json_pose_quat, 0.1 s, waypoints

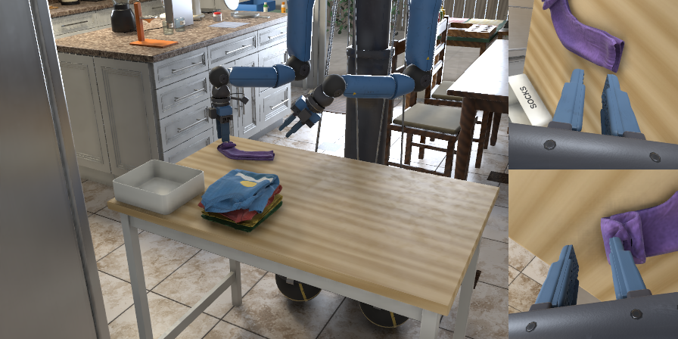R 344 -400 820, 1 1 -100, 62 78 2, 35. L 359 -140 887, 20 -68 -71, -20 68 -71, 22. Base. Camera 1888 572 1505, -80 -44 -41, -47 88 -3
{"right": {"position": [0.344, -0.400, 0.820], "rotation": [0.004, 0.331, 0.944, 0.009], "gripper": 0.035}, "left": {"position": [0.359, -0.140, 0.887], "rotation": [0.054, -0.132, 0.914, -0.379], "gripper": 0.022}, "base": [0.000, 0.000, 0.000]}

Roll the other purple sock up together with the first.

{"right": {"position": [0.349, -0.394, 0.820], "rotation": [0.007, 0.331, 0.943, 0.018]}, "left": {"rotation": [0.058, -0.131, 0.915, -0.377]}}
